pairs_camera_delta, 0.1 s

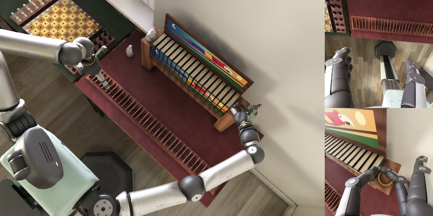R 380 -12 1251, 6 -61 79, 98 19 6, 0, tips 0 -10 144, 23 91 139, 0 5 146, -23 90 138. L -295 -141 1124, -6 30 95, 74 65 -16, 126, tips 0 76 145, 23 -74 147, 0 -74 147, -23 -74 147. Base. Camera 1552, 6 -30 -95

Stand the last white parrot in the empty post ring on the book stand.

R: position x=+9 y=-7 z=+5 rotation rx=-0.1 ry=+0.3 rz=+0.3 thumb thumb_x=+0 thumb_y=+3 thumb_z=-1 index index_x=+0 index_y=+4 index_z=-4 middle middle_x=+0 middle_y=-3 middle_z=-2 ring ring_x=+0 ring_y=+1 ring_z=+0 | L: position x=+0 y=-1 z=+1 rotation rx=-0.1 ry=+0.0 rz=+0.0 | base forward=+0 left=+0 turn_left=+0.0
